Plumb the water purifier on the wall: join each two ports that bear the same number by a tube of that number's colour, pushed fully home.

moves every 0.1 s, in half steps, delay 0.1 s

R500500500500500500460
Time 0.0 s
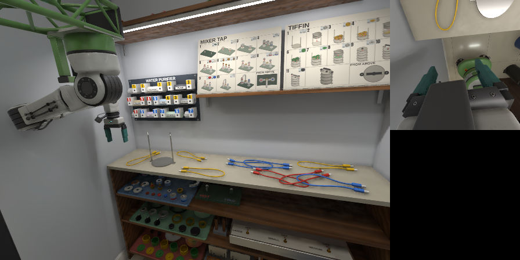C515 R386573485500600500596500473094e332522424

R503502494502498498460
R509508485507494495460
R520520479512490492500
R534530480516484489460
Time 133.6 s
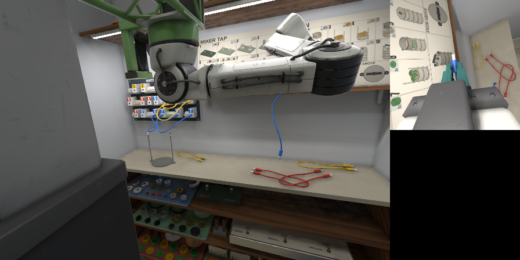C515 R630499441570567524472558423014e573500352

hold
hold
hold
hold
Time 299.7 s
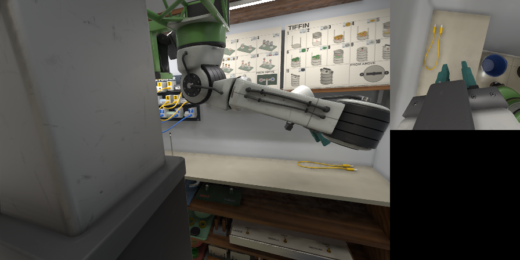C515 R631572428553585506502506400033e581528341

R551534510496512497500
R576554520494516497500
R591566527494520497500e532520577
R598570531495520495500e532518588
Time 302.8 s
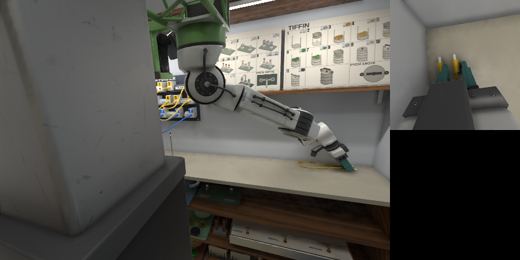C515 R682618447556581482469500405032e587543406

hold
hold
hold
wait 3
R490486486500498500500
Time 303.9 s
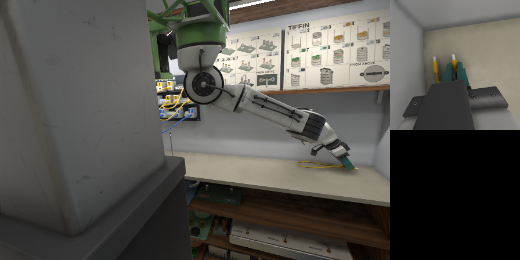C515 R678612442556581483471500404014e589543390

R442414440500488500500e485486375
R439408448500486500500e483476387
R436406453500484500500e482468399
R434402463500482502500e482464413
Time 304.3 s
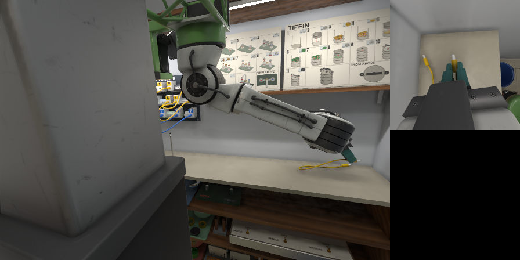C515 R664592428559580490482501402014e586539358

R436398472500482502500e484460426
R438396482500484500500e487458441
R437394488498486500500e493448452
R439392499498484502500e501430462
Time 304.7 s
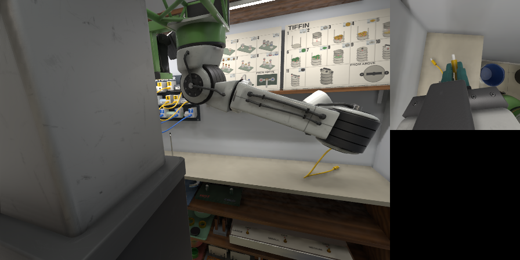C515 R652573423559580496493501400014e583533347

R440392505500484502500e502428468
R441392513500484500500e504434480
R441390519500486500500e506438489
R442392526500484502500e510438500
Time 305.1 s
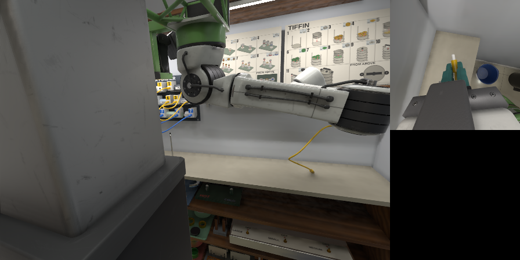C515 R638548424560580503506500400014e584516340

R441394530500484502500e513438508
R438396535500484500500e514426513
R436398537500484500500e508412514
R438406537500484500500e499388508
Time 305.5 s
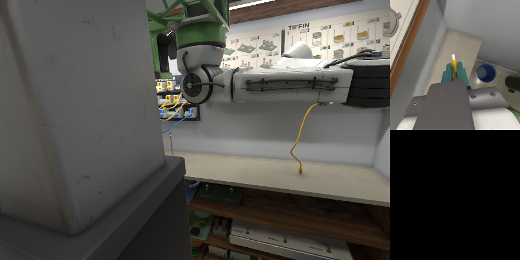C515 R627528429559580509516500401014e586505341

R442416536500484500500e494398509
R454434528500488500500
R470456519500492502500
R484476509500494502500
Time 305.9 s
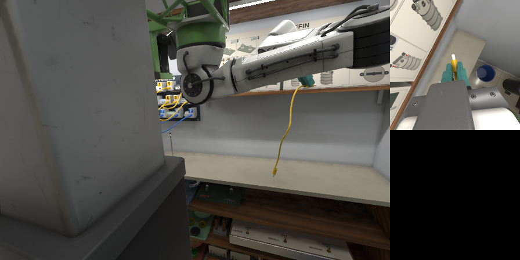C515 R615511436558580515526500403014e585486344

hold
R500498502
hold
hold
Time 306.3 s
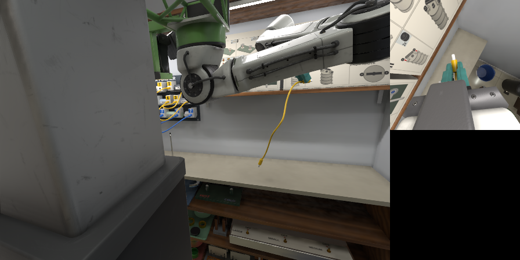C515 R613508437557580517529500404014e586484345

hold
hold
hold
B499501500
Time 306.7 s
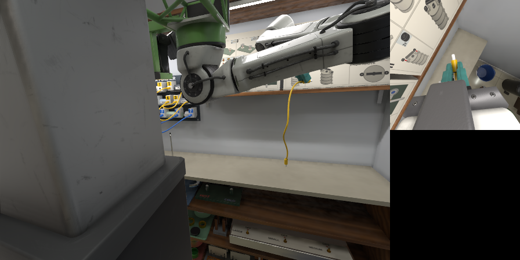C515 R613508437557580517528500404014e586484345

B497505500
B494511500
B491518500
B487524500
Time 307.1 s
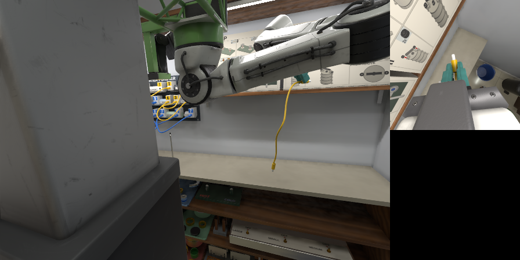C515 R609508437557580517529500404014e580484344

B484529500
B482533500
B479537499
B477541499
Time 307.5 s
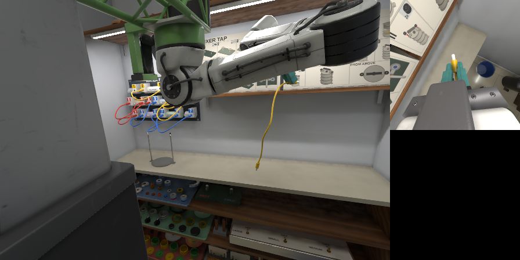C515 R596508435557580517528500404014e568484343

B476544500
B475546500
B475547500
B474547500
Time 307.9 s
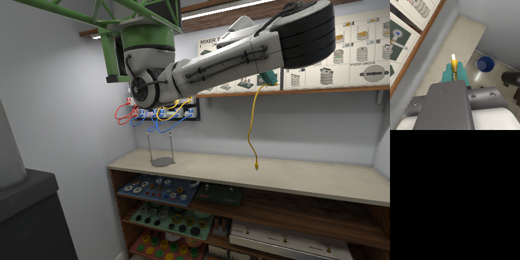C515 R574508432557580517528500404014e546484339

R500500500 B474547500
B476545500
B477542500
B479539499
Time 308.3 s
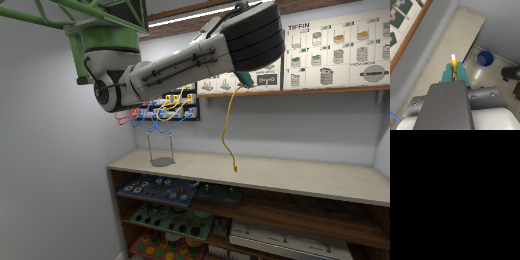C515 R547508428557580517528500404014e518484336

B481535499
B483531500
B486525500
B489520500
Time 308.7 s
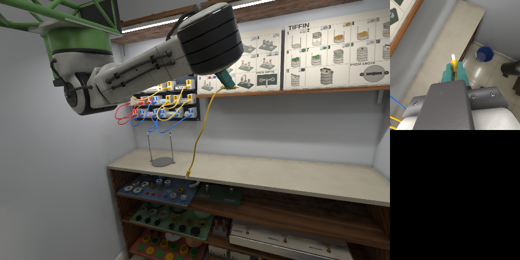C515 R532508426557580517528500404014e505484334

B493514500
B496507500
hold
hold
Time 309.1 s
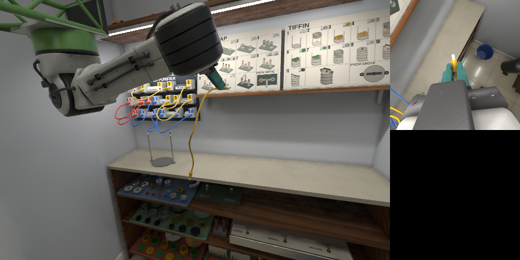C515 R525508425557580517528500404014e497484333

hold
hold
hold
hold
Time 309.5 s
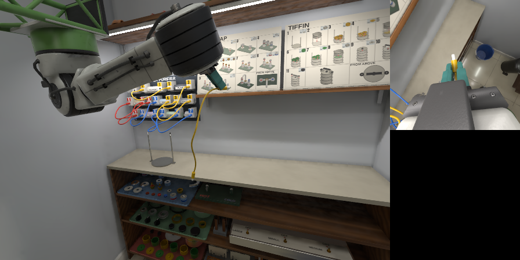C515 R525508425557580517528500404014e498484333

hold
hold
hold
hold
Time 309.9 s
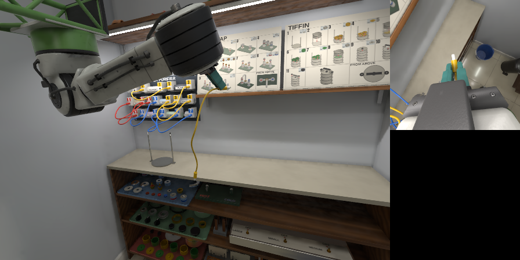C515 R525508425557580517528500404014e498484333

hold
hold
hold
hold
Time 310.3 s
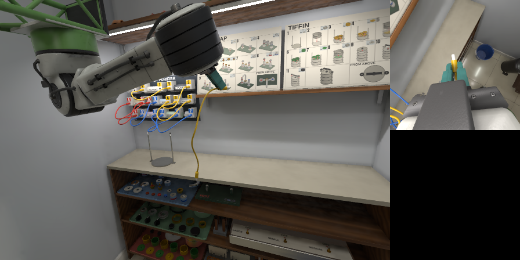C515 R525508425557580517528500404014e498484333

hold
hold
hold
hold
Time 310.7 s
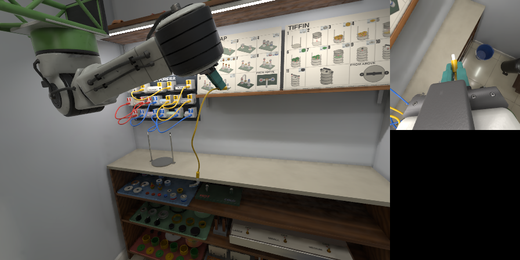C515 R525508425557580517528500404014e498484333

hold
hold
hold
hold
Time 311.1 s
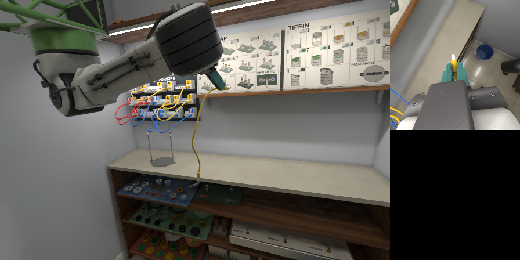C515 R525508425557580517528500404014e498484333

hold
hold
hold
hold
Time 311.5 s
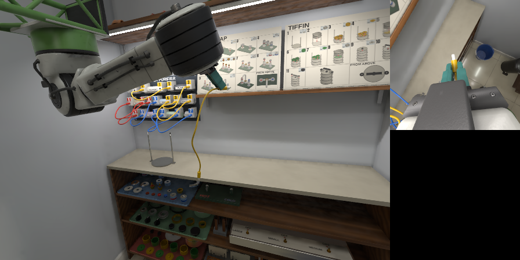C515 R525508425557580517528500404014e498484333

hold
hold
hold
hold
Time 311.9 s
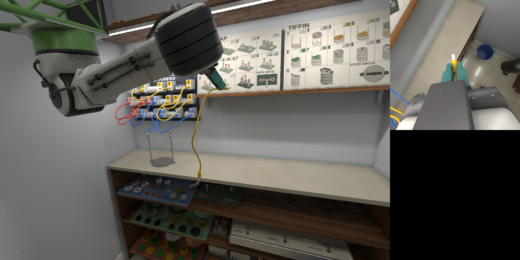C515 R525508425557580517528500404014e498484333

hold
hold
R476494522504492503500
R451490546505484505500
R428488568507476507500e519490540
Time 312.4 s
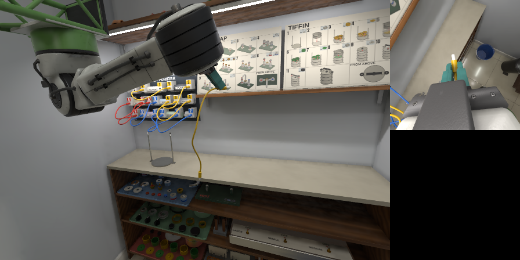C515 R523507427556580519530501405014e498484334

R413484581511472508500e521488551
R406482588512470510500e523490559
R404482588510468510500e524492566
R404482586510468510500e524494570
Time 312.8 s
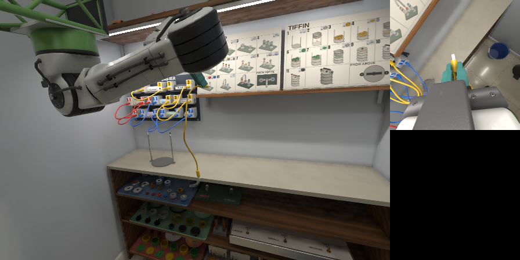C515 R506504443547582534548509413014e502482344

R402482585512468510500e521496573
R401484585512466510500e518498577
R401484585512464512500e515502580
R401484583512464512500e513506582
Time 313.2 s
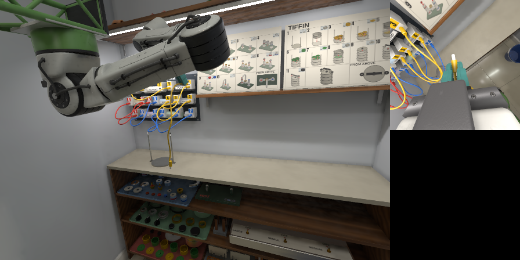C515 R484501461531581550566520427014e506480360

R401484583512464510500e510510587
R399486583512468510500e505508593
R401488581510472510500e498502597
R403490581509476508500e491498600
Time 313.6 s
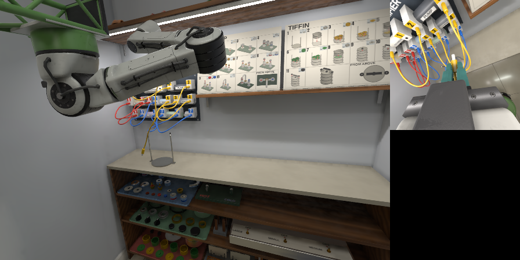C515 R463498478510578562580531448014e508481379

R407494584509478506500e485498601
R416498590507482505500e479500602
R432504593505488505500e473502599
R453514589504494503500e474506585
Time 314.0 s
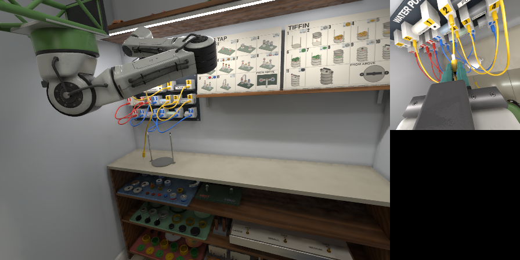C515 R443496496495575566585537464014e504481402

R475520581e475508569
R496522575e480514553
R509526571e484518544
R518526565e487520534
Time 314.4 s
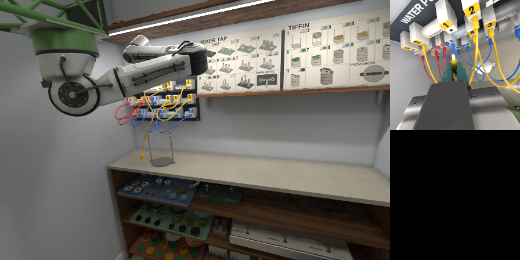C515 R436501516492574567586539467014e498483420

R522524555e491520525
R521518541e495516515
R515510527
R508506512
